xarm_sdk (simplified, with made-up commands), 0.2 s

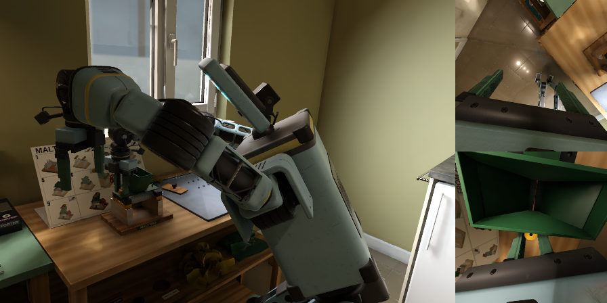R 628 -13 140, 0 0 -100, -98 20 0, 24. L 506 351 338, 0 0 -100, 0 -100 0, 110. Base. Camera 32 977 627, 20 -94 -28, -97 -23 7
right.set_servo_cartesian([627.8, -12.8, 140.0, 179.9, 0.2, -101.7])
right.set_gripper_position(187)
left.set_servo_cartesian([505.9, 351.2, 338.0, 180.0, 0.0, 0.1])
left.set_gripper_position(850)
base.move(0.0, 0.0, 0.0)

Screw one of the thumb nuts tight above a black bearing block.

right.set_servo_cartesian([628.1, -13.8, 141.0, 179.9, 0.2, -117.2])
right.set_gripper_position(132)
left.set_servo_cartesian([506.1, 350.8, 338.0, 180.0, 0.0, 0.0])
base.move(-0.1, -0.1, 0.0)
